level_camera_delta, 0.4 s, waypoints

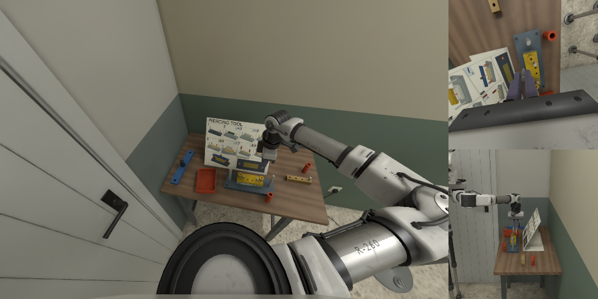R 173 535 393, 0 100 1, -19 1 -98, 8. Base. Head 0 49. Camera 708, 0 75 66, 100 0 0

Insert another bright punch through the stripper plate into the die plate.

R440534479500500501492
